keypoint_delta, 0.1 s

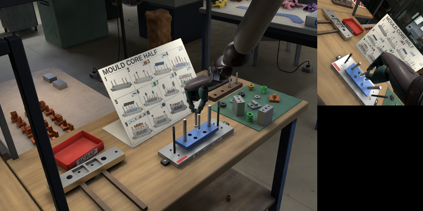R 91 549 909, -3 100 2, -88 -4 48, 0, tips 15 36 125, 16 54 126, 7 45 65, -10 42 57, -21 41 52. Base. Camera 702, -3 50 86, 100 6 0

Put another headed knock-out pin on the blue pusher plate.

R498535495504500499496500503t502509497i502490497m500499501r500500500l501500500 B500500500
